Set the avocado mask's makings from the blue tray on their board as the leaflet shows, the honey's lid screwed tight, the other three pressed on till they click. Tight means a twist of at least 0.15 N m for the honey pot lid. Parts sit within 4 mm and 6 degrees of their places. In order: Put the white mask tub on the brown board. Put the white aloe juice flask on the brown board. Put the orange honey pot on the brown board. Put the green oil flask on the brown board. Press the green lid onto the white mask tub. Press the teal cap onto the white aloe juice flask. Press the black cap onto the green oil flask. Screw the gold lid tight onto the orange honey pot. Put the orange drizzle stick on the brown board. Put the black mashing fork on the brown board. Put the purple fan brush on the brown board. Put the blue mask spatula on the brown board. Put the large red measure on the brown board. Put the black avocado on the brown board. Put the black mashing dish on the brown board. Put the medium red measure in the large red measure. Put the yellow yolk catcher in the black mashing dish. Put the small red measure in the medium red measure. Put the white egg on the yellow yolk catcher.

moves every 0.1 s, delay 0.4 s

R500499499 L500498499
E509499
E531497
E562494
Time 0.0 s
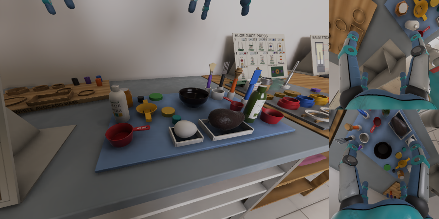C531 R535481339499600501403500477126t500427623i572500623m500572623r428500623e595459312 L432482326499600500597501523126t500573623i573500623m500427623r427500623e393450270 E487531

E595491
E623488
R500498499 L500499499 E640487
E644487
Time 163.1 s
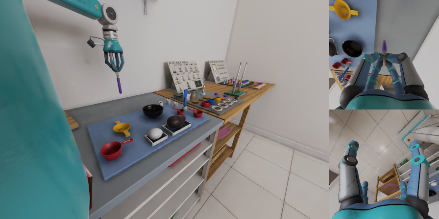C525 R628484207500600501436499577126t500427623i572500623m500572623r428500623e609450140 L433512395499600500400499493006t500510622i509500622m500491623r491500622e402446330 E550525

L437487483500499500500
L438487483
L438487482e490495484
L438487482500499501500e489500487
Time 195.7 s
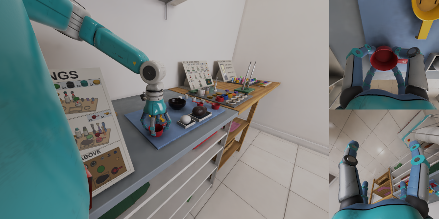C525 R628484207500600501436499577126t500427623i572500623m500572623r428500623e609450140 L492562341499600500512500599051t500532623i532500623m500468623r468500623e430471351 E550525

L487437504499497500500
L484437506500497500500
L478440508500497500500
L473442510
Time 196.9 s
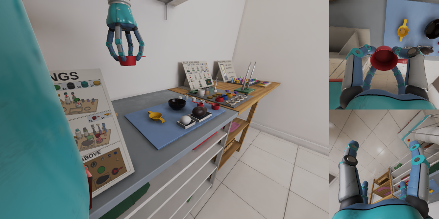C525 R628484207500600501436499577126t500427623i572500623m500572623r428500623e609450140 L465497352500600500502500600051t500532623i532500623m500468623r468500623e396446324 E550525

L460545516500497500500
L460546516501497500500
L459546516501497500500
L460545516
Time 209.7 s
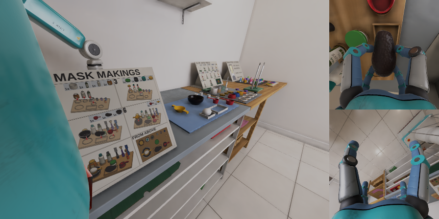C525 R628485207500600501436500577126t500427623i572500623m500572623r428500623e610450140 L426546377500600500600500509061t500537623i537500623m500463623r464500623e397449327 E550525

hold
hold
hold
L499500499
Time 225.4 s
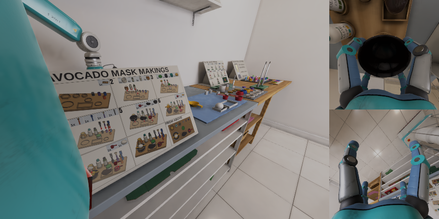C525 R629485207500600501436499577126t500427623i572500623m500572623r428500623e609450140 L425541377500600500600500508101t500559624i556500623m500445623r444500624e395447325 E550525

L499518499i473498498m501526498r527498498
L499512499i473498498m501526498r527498498
L500507500i473498498m501526498r527498498
Li473498498m501526498r527498498
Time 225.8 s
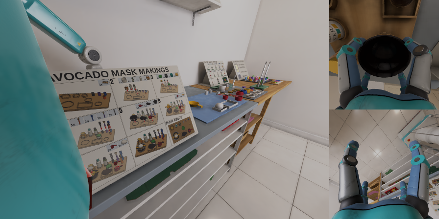C525 R629485207500600501436500577126t500427623i572500623m500572623r428500623e609450139 L424554376500600499600500508101t500559624i556500623m500445623r444500624e399451330 E550525

L500499499i473498498m501526498r527498498
Li473498498m501526498r527498498
Li472498498m501526498r526498498
Lt500492501i483499500m501516500r516499500
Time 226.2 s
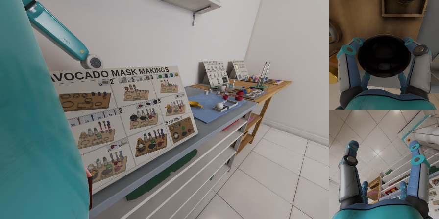C525 R629485207500600501436499577126t500427623i572500623m500572623r428500623e609450139 L424558376500600499600500508101t500559624i556500623m500445623r444500624e400452332 E550525

Lt500499500i497500500m500503500r503500500
Lt500501500i501500500m500499500r499500500
Lt500502500i502500500m500498500r498500500
L499499500t500503500i503500500m500497500r497500500
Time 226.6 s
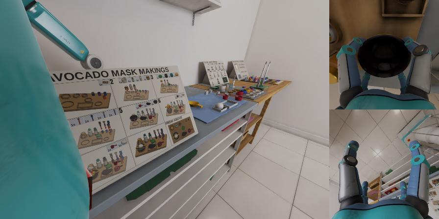C525 R629485207500600501436499577126t500427623i572500623m500572623r428500623e609450139 L424558376500600500600500508101t500559624i557500623m500445623r444500624e400452332 E550525

Lt500505500i506500500m500493500r494500500
Lt500506500i508500500m500491500r492500500
Li506500500
Lt500501500
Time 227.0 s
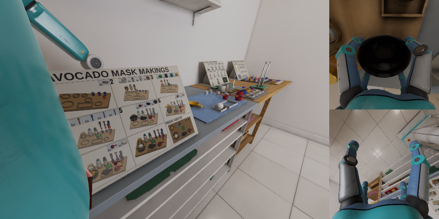C525 R629485207500600501436499577126t500427623i572500623m500572623r428500623e609450140 L424558376500600500600500508107t500562624i559500623m500442623r442500623e400453332 E550525

hold
L500496500r499500500
L500489499
L500481499
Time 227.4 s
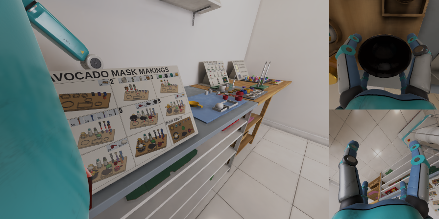C525 R629485207500600501436499577126t500427623i572500623m500572623r428500623e609450140 L424558376500600500600500508121t500568624i567500623m500433623r434500623e400453332 E550525

L500473500
L499471500
L499474500
L500481499
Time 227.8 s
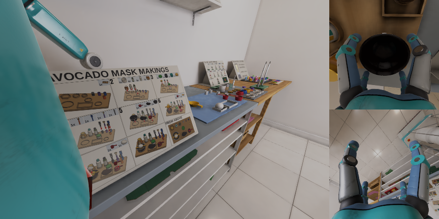C525 R629485207500600501436500577126t500427623i572500623m500572623r428500623e609450140 L424555376500600500600500508121t500567624i567500623m500433623r433500623e399451330 E550525

hold
hold
hold
L499498500
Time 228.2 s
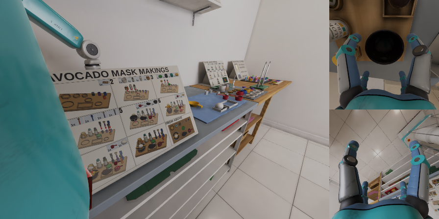C525 R629485207500600501436500577126t500427623i572500623m500572623r428500623e609451140 L424545376500600500600500508121t500567624i567500623m500433623r433500623e396447325 E550525

hold
B503500500
B510500499
L501499501 B519500498
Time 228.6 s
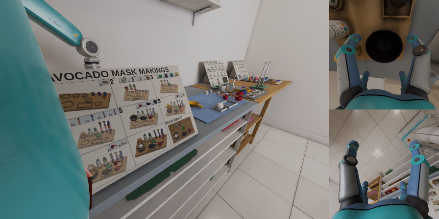C525 R629485207500600501436499577126t500427623i572500623m500572623r428500623e609450140 L424544376500600500600500508121t500567624i567500623m500433623r433500623e396447325 E550525

B528500497
B536500496
B544500494
B550499492
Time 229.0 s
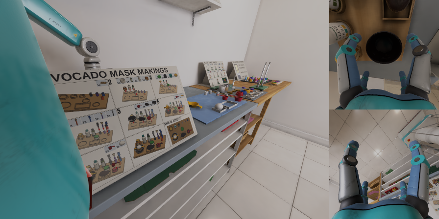C525 R629485207501600501436499577126t500427623i572500623m500572623r428500623e610451140 L424544376500600500600500508121t500567624i567500623m500433623r433500623e396447326 E550525

B557499491
B562499494
B566499494
B569499494
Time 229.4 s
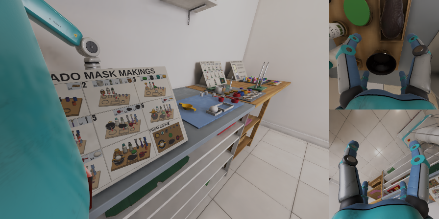C525 R629485207500600501436500577126t500427623i572500623m500572623r428500623e610451140 L424544376500600500600500508121t500567624i567500623m500433623r433500623e396447325 E550525

B571498495
B571498496
R499499499 B570498499
B568498500
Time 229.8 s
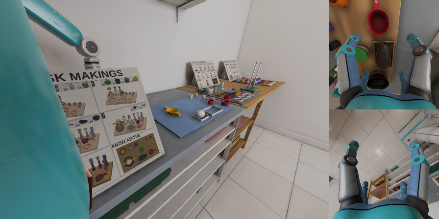C525 R629485207500600501436500577126t500427623i572500623m500572623r428500623e609450140 L424544376500600500600500508121t500567624i567500623m500433623r433500623e396447325 E550525

B566498500
B562498500
B557498501
B550498502
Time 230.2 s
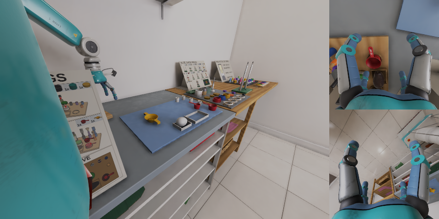C525 R628485207500600501436500577126t500427623i572500623m500572623r428500623e609450139 L423544376500600500600500508121t500567624i567500623m500433623r433500623e396447325 E550525

B543498503
B535498505
B528498507
B519498510
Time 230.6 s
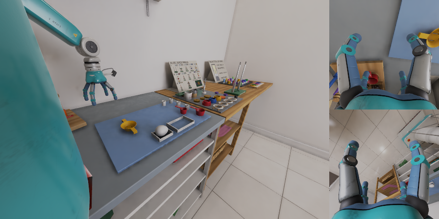C525 R628485207500600501436500577126t500427623i572500623m500572623r428500623e609450139 L423544376500600499600500508121t500567624i567500623m500433623r433500623e396447325 E550525

B510498510
hold
hold
hold
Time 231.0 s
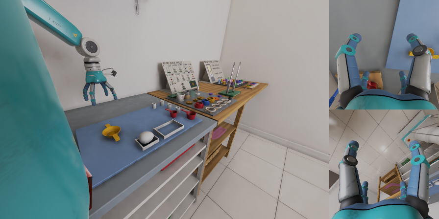C525 R628485207500600501436499577126t500427623i572500623m500572623r428500623e609450139 L423544376500600499600500508121t500567624i567500623m500433623r433500623e396447325 E550525

hold
hold
hold
hold
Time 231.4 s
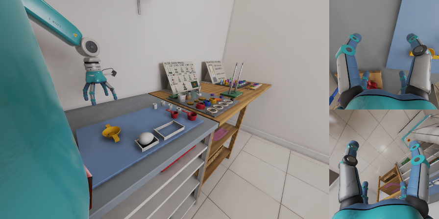C525 R629485207500600501436499577126t500427623i572500623m500572623r428500623e609450140 L423544376500600500600500508121t500567624i567500623m500433623r433500623e396447325 E550525

hold
hold
L512500499500496500500 B500500500
L527500499500491500500
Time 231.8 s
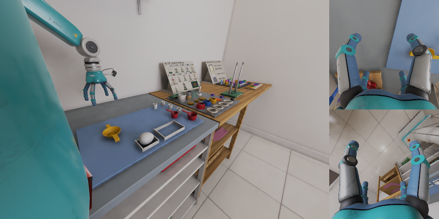C525 R629485207500600501436499577126t500427623i572500623m500572623r428500623e609451140 L424544376500600500600500508121t500567624i567500623m500433623r433500623e396447325 E550525

R500499500 L544501499500485500500
L556501498500481500500
L563502498500479500500
L566502498500477500500
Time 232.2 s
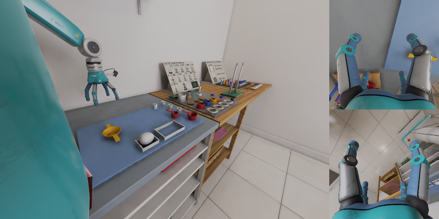C525 R629485207500600501436499577126t500427623i572500623m500572623r428500623e609451140 L429545376500600500599500514121t500567624i567500623m500433623r433500623e397448327 E550525

L566502498500477500500
L567502498500476499500
L566501498500476499500e542517525
L566501497500477500500e547516523
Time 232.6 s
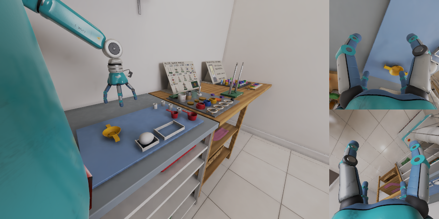C525 R629485207500600501436499577126t500427623i572500623m500572623r428500623e609451140 L455546376500600500590501543121t500567624i567500623m500433623r433500623e407455338 E550525

L567501498500477500500e551516520
L566502498500477500500
L565502498500477500500
L565502497500477499500
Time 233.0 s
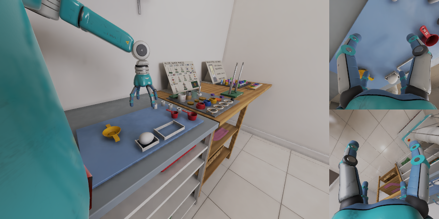C525 R629485207500600501436500577126t500427623i572500623m500572623r428500623e609451140 L484547375500600500570500571121t500567624i567500623m500433623r433500623e424462348 E550525

L565502497500477499500
L561502498500479500500
L550500498500483500500
L535500498500488500500
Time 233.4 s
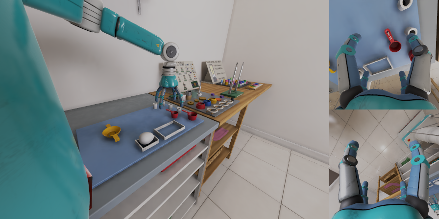C525 R629485207500600501436500577126t500427623i572500623m500572623r428500623e609451140 L512549375500600500542500591121t500567624i567500623m500433623r433500623e448469354 E550525

L517499499501493499500
L505498499
hold
L499498500500501500500
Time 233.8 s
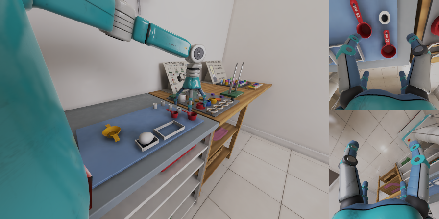C525 R629485207500600501436499577126t500427623i572500623m500572623r428500623e609450140 L534550374500600499518501598121t500567624i567500623m500433623r433500623e469475352 E550525

hold
hold
Lt500496500i496500500m500504500r504500500
Lt500489500i488500500m500512500r512500500
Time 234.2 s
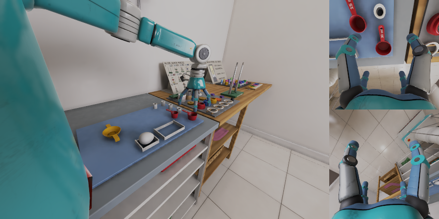C525 R629485207500600501436499577126t500427623i572500623m500572623r428500623e609451140 L536550374500600500516500599121t500567624i567500623m500433623r433500623e470475351 E550525

Li488500500
Lt500492500i489500500m500511500r511500500
Lt500495500i489500500m500511500r511500500
Lt500496499i488500500m500512500r512500500
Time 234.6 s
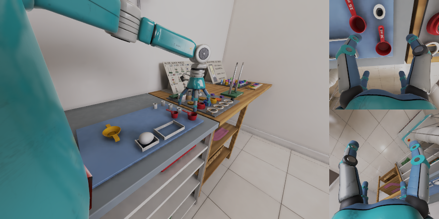C525 R629485207500600501436499577126t500427623i572500623m500572623r428500623e609451140 L536550374500600500516500599111t500562624i562500623m500438623r437500623e470475351 E550525

Lt500495499i488500500m500512500r511500500
Lt500493500i495500500m500505500r505500500
Lt500491500i495500500m500505500r505500500
Lt500491500r504500500
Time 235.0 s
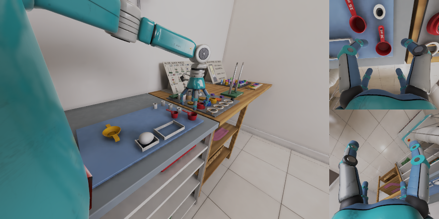C525 R629485207500600501436499577126t500427623i572500623m500572623r428500623e609451140 L536550374500600500516500599088t500553624i548500623m500452623r451500623e470475351 E550525

Lt500501500i495500500m500504500r504500500
Lt500496499i488500498m500512498r512500498
Lt500498500i498500500m500502500r502500500
Lt500491499i492500498m500508498r509500498
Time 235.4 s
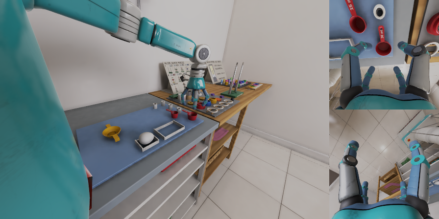C525 R629485207500600501436499577126t500427623i572500623m500572623r428500623e609451140 L536550374500600500516500599072t500544623i541500623m500459623r458500623e470475351 E550525

L499500499500499500500t500498501i506500501m500495501r495500501
L499509499500497500500
L499519498500495501500t500502500m500494501r494500501
L499524499500495501500
